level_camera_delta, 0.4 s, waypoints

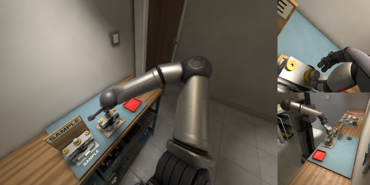R -173 440 329, 0 100 0, -58 0 82, 24, tips 13 21 104, 20 58 105, 5 58 106, -8 34 56. Base. Camera 583, 0 67 74, 100 0 0

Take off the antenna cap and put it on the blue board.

R500513500500500500484t500506500i500493500m500492500r500500500 B500500500
